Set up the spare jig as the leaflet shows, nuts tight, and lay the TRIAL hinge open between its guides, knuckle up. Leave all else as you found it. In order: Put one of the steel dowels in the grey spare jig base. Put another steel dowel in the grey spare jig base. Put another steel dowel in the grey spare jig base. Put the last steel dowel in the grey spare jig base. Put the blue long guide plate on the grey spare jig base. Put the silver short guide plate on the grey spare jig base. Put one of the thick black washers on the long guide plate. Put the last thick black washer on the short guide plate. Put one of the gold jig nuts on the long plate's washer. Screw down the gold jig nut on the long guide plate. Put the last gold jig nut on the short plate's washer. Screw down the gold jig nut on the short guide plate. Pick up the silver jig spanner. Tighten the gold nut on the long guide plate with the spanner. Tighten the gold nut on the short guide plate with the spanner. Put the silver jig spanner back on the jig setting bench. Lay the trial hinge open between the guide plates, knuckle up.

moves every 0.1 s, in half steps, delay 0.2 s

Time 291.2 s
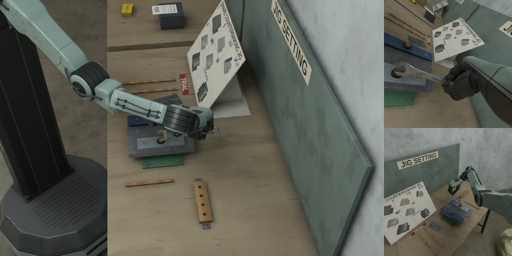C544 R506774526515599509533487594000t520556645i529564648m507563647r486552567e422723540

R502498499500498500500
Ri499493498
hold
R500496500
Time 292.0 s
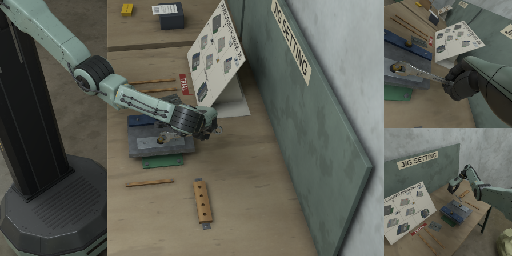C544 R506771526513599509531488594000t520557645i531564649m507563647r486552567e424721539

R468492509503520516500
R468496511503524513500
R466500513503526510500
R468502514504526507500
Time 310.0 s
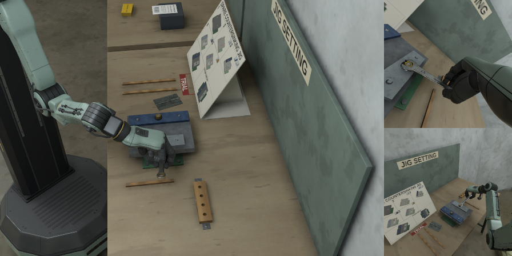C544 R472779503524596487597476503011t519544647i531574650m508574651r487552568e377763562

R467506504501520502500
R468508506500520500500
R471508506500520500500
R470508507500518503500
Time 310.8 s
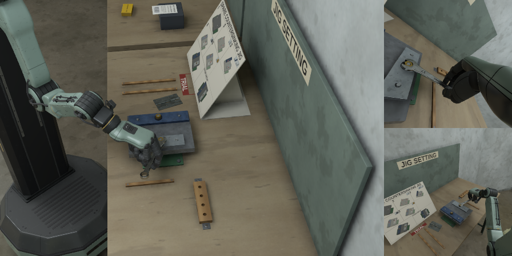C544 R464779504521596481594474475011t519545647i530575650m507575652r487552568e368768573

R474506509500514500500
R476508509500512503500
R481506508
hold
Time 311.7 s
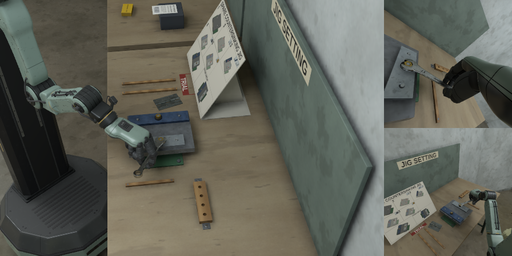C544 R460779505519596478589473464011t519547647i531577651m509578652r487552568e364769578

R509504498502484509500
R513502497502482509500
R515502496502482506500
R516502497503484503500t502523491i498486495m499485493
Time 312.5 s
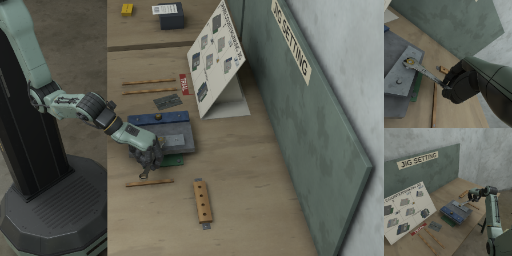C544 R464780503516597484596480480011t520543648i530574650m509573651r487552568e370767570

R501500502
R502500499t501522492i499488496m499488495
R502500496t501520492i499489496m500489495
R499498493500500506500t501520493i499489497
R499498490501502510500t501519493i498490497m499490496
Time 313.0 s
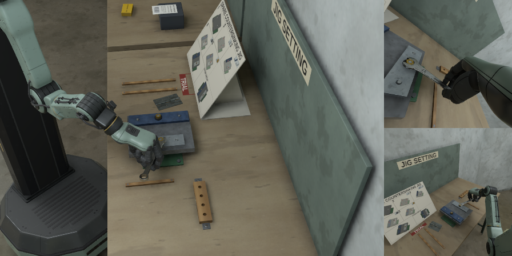C544 R464780503517597484596480480011t519543648i531574650m508573651r487552568e371767570

R501500489500502503500
R500500487498498494500t500519493
R500498500500500500500
R500498503501502504500
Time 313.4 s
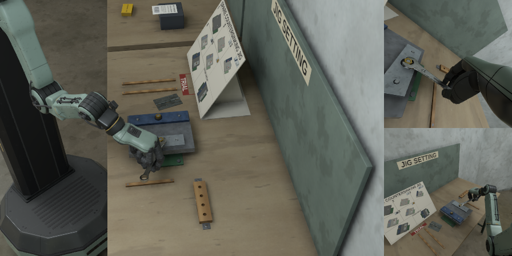C544 R464781502514598484596483480011t520543648i531574650m508573651r487552568e372766568

Ri499490497
hold
R499498498
hold
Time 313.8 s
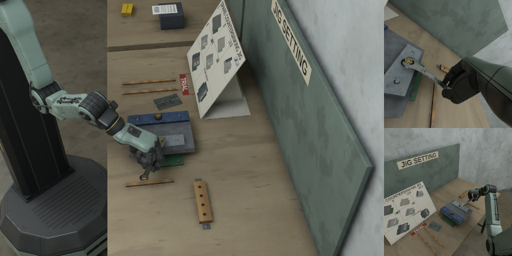C544 R464780502513598485597484479011t520543648i531574650m508573651r487552568e373766568

hold
Rt499518493m500491496
R496498501500504503500
R491498502498506504500
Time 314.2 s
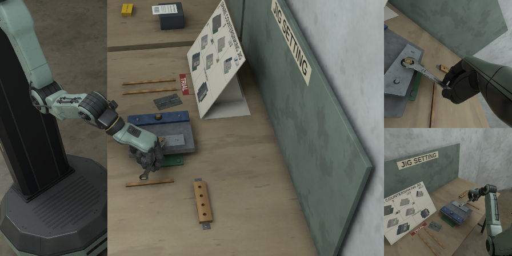C544 R464780502513598484597484479011t520543648i531574650m508573651r487552568e373766568

R494500502497502497500
R496500498498500491500
R500500494500498500500
R503500495501498507500
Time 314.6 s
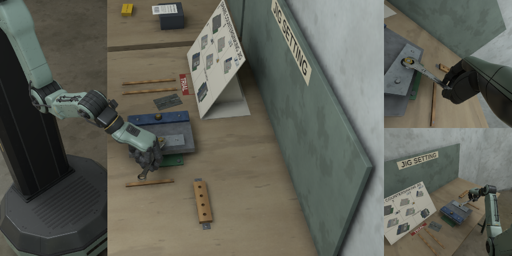C544 R463780502514598483596482477011t520543648i531574650m509573651r487552568e371767570

R500498494500500503500
R495498494499502496500
R496498493500500497500
R501498492501498504500
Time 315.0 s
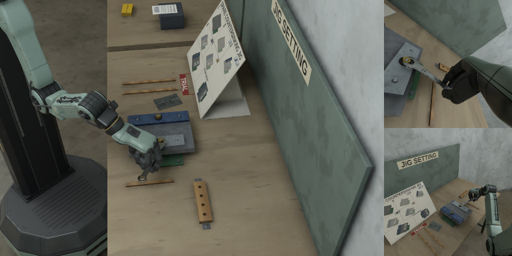C544 R463780501513598483596483476011t520543648i531574650m509573651r487552568e372766569

R503500487500498503500
R501502489499500498500
R498500494t498519493i498491497m500492497
R497498497
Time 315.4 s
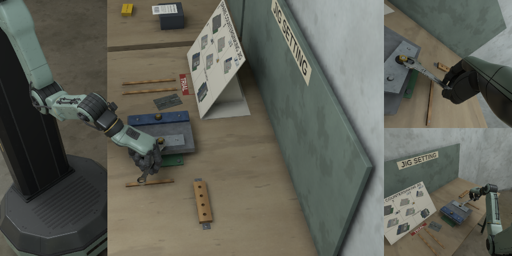C544 R463780499512598483596484477011t519543648i531574650m509573651r487552568e373766567

hold
hold
Rt500520493
hold
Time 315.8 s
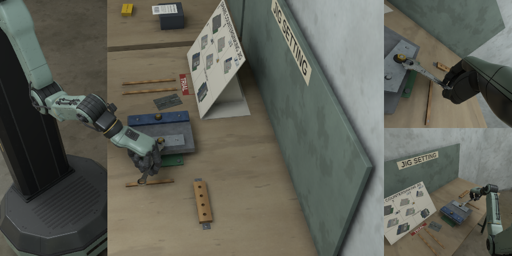C544 R463780498512598483596484477011t518543648i531574650m509574652r487552568e373766567

R500494500503500500500
R499482496508504504500
R499474490514510507500
R503478487511522504500
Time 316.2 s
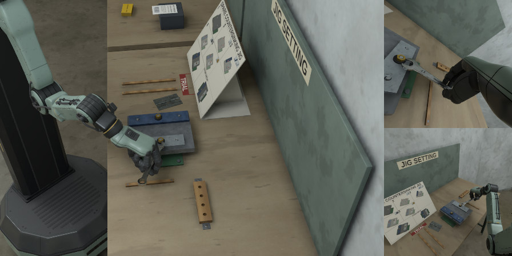C544 R463779498512598485596485476011t518544648i531574650m509574652r487552568e373765566

R500490487508534501500
R498496488504540499500
R498498488503544497500
R498500486503544497500
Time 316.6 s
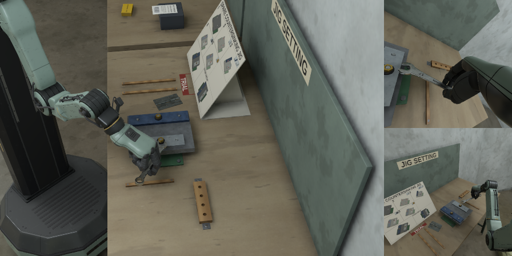C544 R463776495507599491589489456011t517544647i531574650m509575652r487552568e377764563

R500502484502544499500
R498504486503544500500
R498506486504544499500
R498508486503544497500
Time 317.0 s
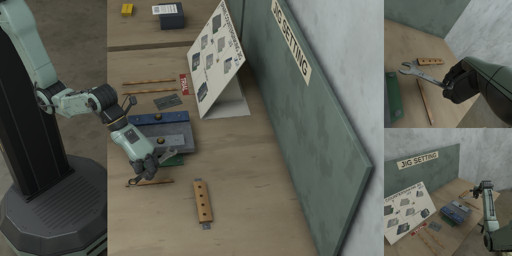C544 R462777492505599491569490428011t517544647i531574650m509575652r487552568e378764565

R498510486502544499500t502520493m499489496
R498512486502544499500
R500514487502544499500
R500516487502544499500
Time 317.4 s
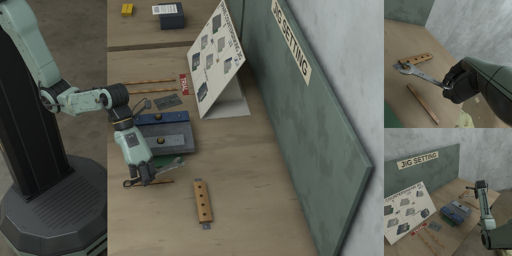C544 R462779488504600492536491407011t517544648i531574650m509575652r487552568e383763566

R498516486502544499500
R498518486502544499500t503519493
R498520486502544499500
R497522484503544500500
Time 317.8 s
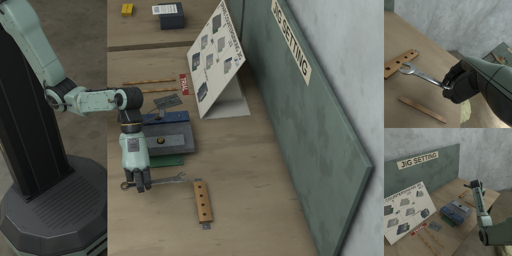C544 R461783485503600493503493400011t518544648i531574650m509575652r487552568e389760564

R498522486503544500500
R500522487502544499500
R498522488500538500500
R498520491500522500500
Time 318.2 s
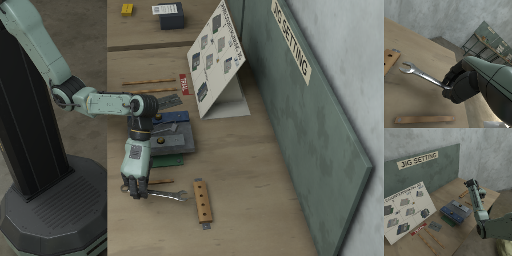C544 R461788482501600494472495404011t518544648i531574650m509575652r487552568e394757562

R499520496
R499520498
R500520500
R498522501
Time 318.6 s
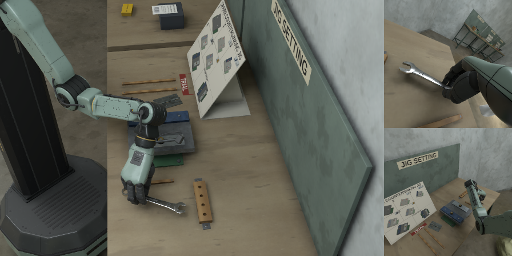C544 R461793481500600494459495409011t518544648i531574650m509575652r487552568e398754560

R498520501
R500510500
hold
hold
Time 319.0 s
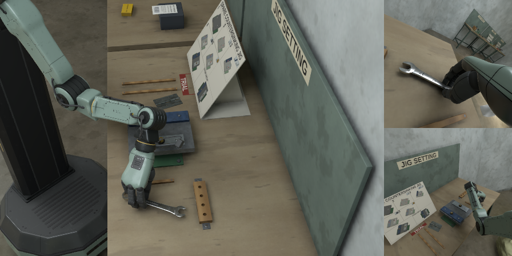C544 R461797481500600494459495409011t518544648i531574650m509575652r487552568e397755560

Rt502514496i499494499m499493498
Rt501504499i500498500m500498500
Rt500499500i500500499m500501500
Ri500500499
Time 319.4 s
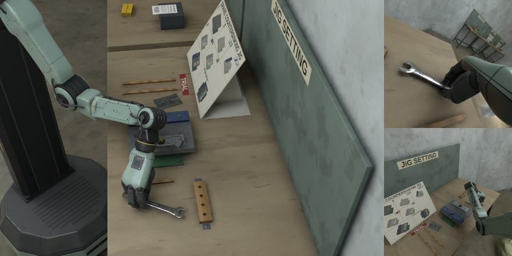C544 R461797481500600494459494409012t519543648i531575651m509575652r487552568e397755560

Rt499500500i500501500m500501500
Rt500500499i500502500m500502500
Rt500498499i500504500m500505500
Rt500493500i500506500m500509499r500498504
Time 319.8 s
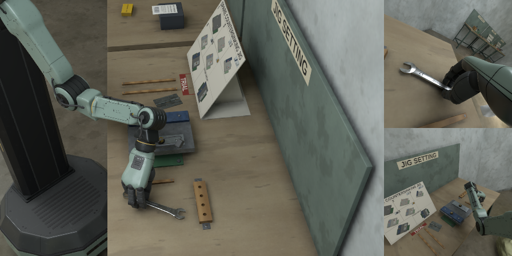C544 R461797481500600494459495409015t519541648i531576651m509576652r487552568e397755560

Rt500491501m499508499r500497507
Rt501493501i500502500m499503499r500497508
Rt501495501m499499500r500499507
Rt501496501m500497500r500500505
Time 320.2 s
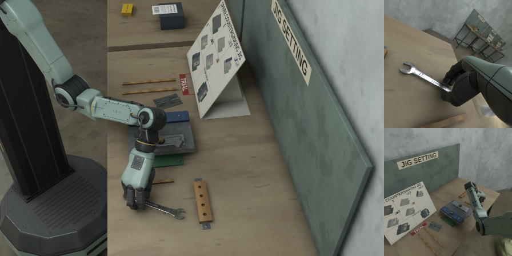C544 R461797481501600494459495409028t519535648i531581651m509584650r487549573e397755560

Rt501496501
Rm500499499
Rr500500501
Rt500497500
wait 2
R500494500e502490499
R500480500e502476499
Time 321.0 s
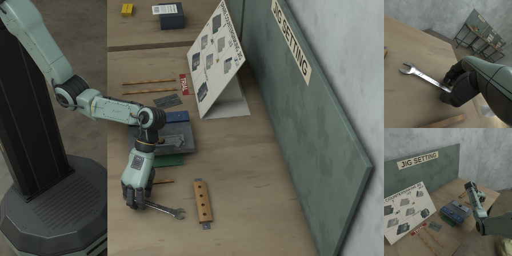C544 R461797481501600494459495409031t520531649i531581650m508581650r487549580e397755560

R500464500t500501500e502464499
R500452500t500502500e502458499
R500446500e502456499
R500452500e502458499
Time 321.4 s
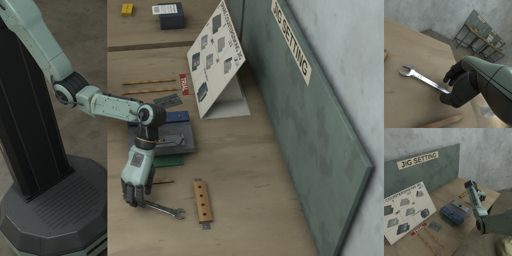C544 R461791481500600494459495409032t520530649i531581650m508581650r487549580e397748560

R500458500e502460499
R500462500e502460499
R500460500e502458499
R500458500e502458499
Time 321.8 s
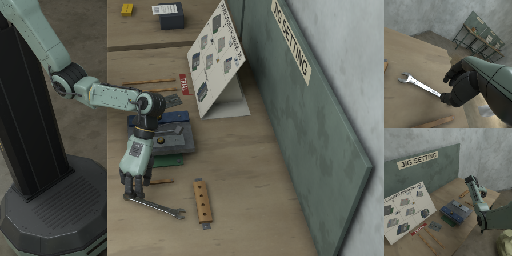C544 R461781481500600494459495409031t520531649i531581650m508581650r487549580e397739560

R500458500e502458499
R500460500e500458500
R500464500e500458500
R500474500e498462501
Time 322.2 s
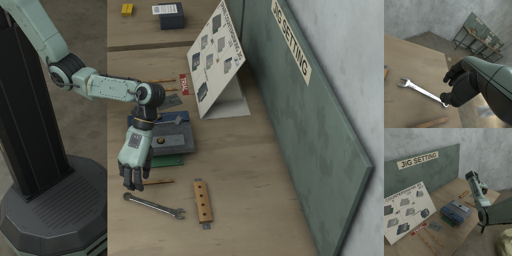C544 R461772481500600494459495409031t520531649i531581650m508581650r487549580e398732560

hold
hold
hold
hold
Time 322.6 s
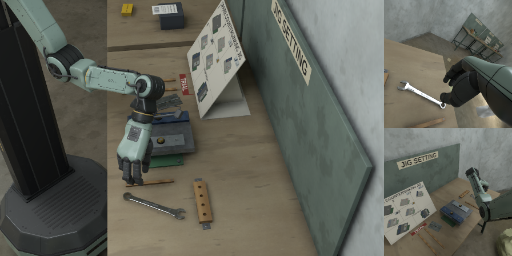C544 R461767481500600494460495409031t520531649i531581650m508581650r487549580e397724560

hold
R498498501i500501500m500499500
Rt499492502i498510502m499492496
Rt499477502i495523502m498476477
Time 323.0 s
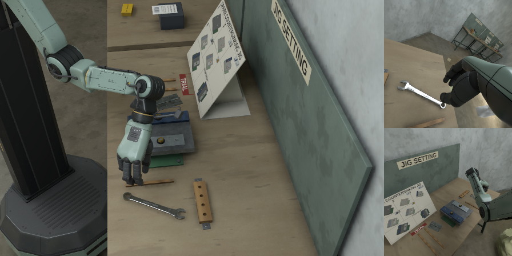C544 R461767481501600494459495409031t520531649i531581650m508581650r487549580e397724560

Rt500468501i491537499m499472456
Rt501467498i493530498m501482450
Rt501476497i493519497m501495469
Rt500486497i496509497m501499486
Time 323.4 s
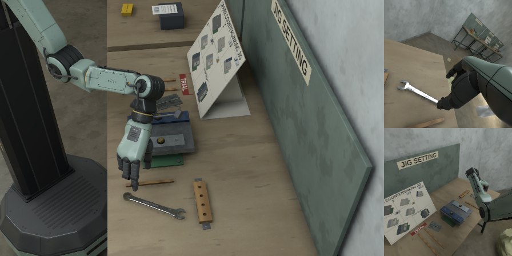C544 R461767481501600494459495409064t519501651i523616651m507552607r487549580e397724560

Rm500500494
Rm500500495
hold
B502500500
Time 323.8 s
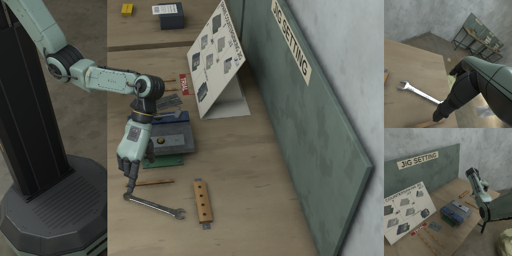C544 R461767481501600494459495409081t519487648i520621650m508552591r487549580e397724560

B510500501
B523500501
B535500501
B544500501
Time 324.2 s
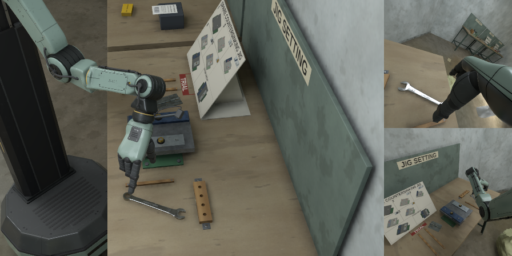C544 R462766480501600494460494409081t519487647i520621650m508552590r487549580e398725559

B549500501
R502500499 B551500500
B549500501
B542500501
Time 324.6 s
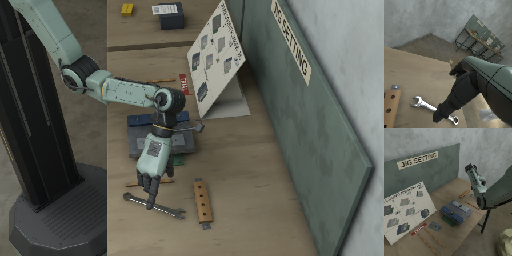C544 R480767463500600494460495409081t519487647i520621650m508552590r487549580e416724542

B532500500
B521500500
hold
hold
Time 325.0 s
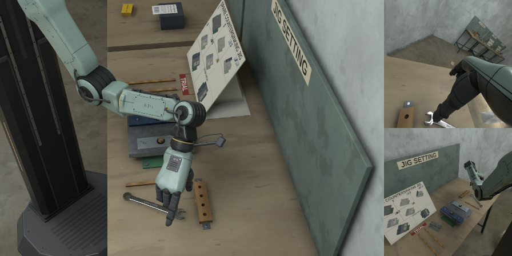C544 R491767452500600494460495409081t519487647i520621650m508552590r487549580e427724532

hold
hold
hold
hold
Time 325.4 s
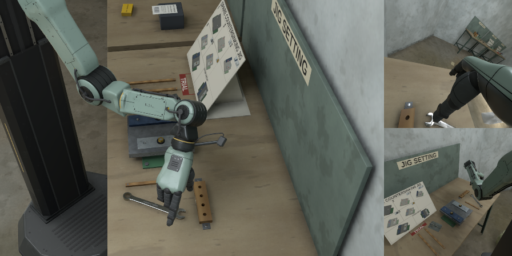C544 R490766453501600494460495409081t519487647i520621650m508552590r487549580e427724532

hold
hold
R495502504500488500500t500502501i500501500
R495508507500476500500t500503501i500497501m500500499
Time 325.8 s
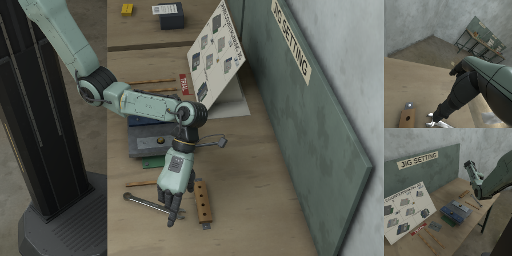C544 R491767453501600494460495409081t519487647i520621650m508552590r487549580e427724532

R495508507500472500500t500512503i500488503m500500497r500500498
R494508508500470500500t500502500i500497500m501500500r500499500
R494508508500472500500t500503500i500499499m500500501r500500501
R494508508500472500500t500501499r500500501
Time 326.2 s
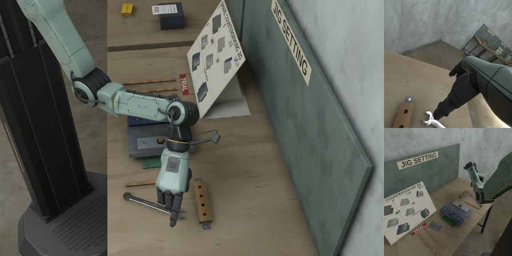C544 R489769454501600494480495402069t520495650i520613652m508552588r487548579e420729535

R494508508498472501500t500504500
R492510506500472500500t500505500i500503498
R494508505499472498500t500505500i500499498
R494508508499472498500t500504500i500510498
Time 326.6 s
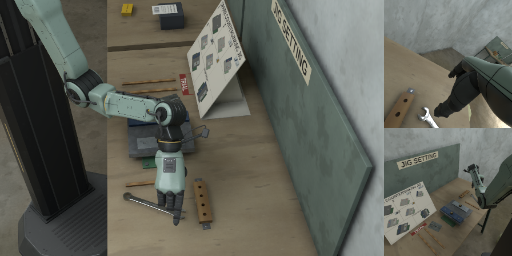C544 R488770456502600495501495400066t520497649i520612652m508552590r487548580e413732538

R494508508500472500500t500504500
R495508507500472500500t500504500
R495508507500472500500t500504500
R492508506500472500500t500505500
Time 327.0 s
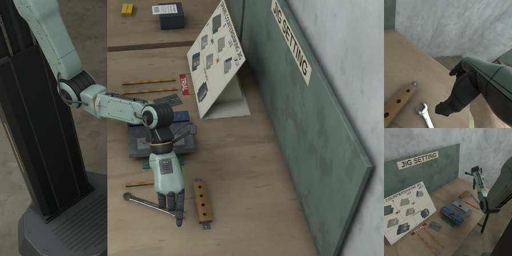C544 R487772458503600495523494403065t520502649i520620650m508552590r487548580e407735541

R492508506500472500500
R494510508500472500500t500505500
R495508507500472500500t500506498
R494508508500472500500t500504498
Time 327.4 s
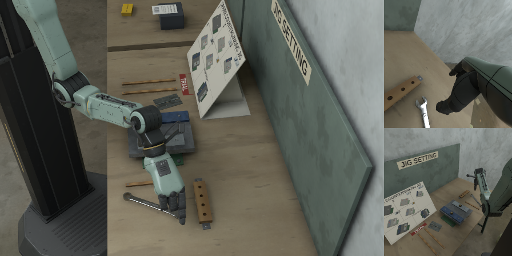C544 R486774459503600495542494409060t520507649i520619650m508552590r487548580e404736542

R494508508500472500500t500505495
R495508507500472500500t500505491
R494508505500472500500t501508486
R494510508502472499500t502509493i500496501m500500499
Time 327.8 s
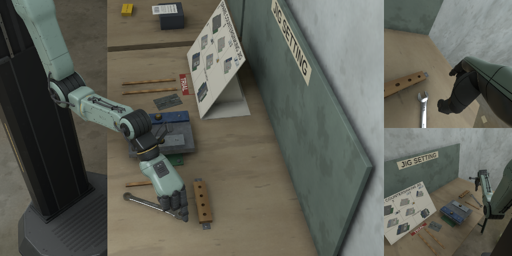C544 R485776461504600495561494421053t520514645i520619650m508552590r487548580e400737543

R494510508502472499500t501511499i500480501m500500497r500500497
R492508506500472500500t501506494i499500500m501500500r500499500
R494508505500472500500t501505492i500502498m500500501r500500501
R495508507501472502500t501503492i500505498
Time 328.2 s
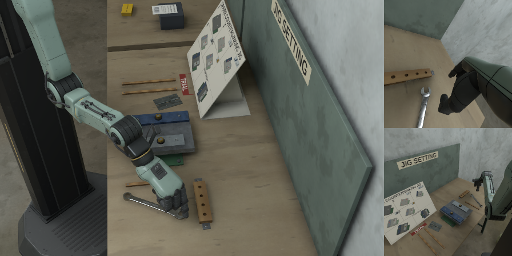C544 R483778463505600497578494438033t522527636i520606652m508552588r487548578e397737543

R495506507501472502500t500504498i500494499
R494508508500472500500t500504499i500491499
R492512509500464500500i500490499
R489514512500452500500i500490493
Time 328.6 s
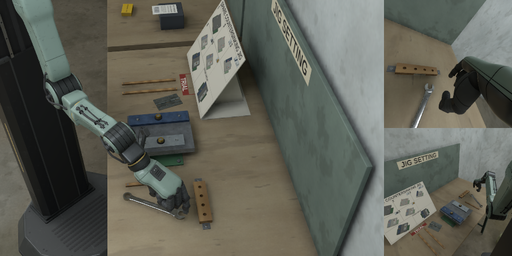C544 R482779464505600498589495455032t522530629i519610650m508552590r487548580e397737541

R487516513501442502500i501490488
R487518513501438502500i502490483
R487520516503432500500i502491487
R486522517503426500500i502491492
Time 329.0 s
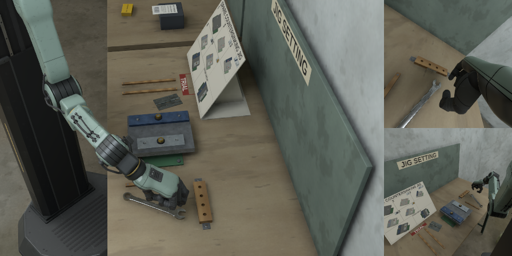C544 R479783467505600499600495498021t523532628i521593638m508552590r487548580e399735535

R486522517500424500500i502490498
R484522518501424502500t500502500i500499499m500500499r500500499
R485520520501424502500t500498500i500501500m501500500
R487520519501424502500t500499500i500498500m501500500
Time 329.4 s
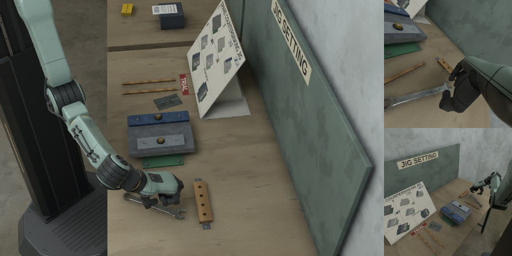C544 R476789472505600502585495553016t523533628i523583630m508552590r487548580e405730523

R487520519503426503500t500498500i501496500m501500500
R487520519503428503500t500506498i501491497m500500497r500500498
R490512513501450502500t500501500i500499500m499500500r500500501
R494504505500480503500t500502500i500498500r500500501
